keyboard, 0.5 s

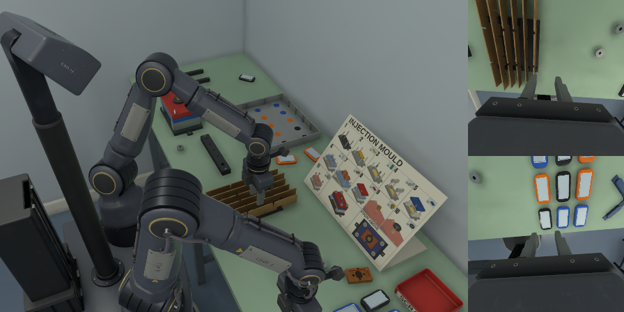R 140 902 430, 0 100 0, 41 0 -91, 36. L 67 899 809, 0 100 0, 41 0 -91, 37. Base. Camera 1058, 0 67 74, 100 0 0

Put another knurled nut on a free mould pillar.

B 10 -107 0.1
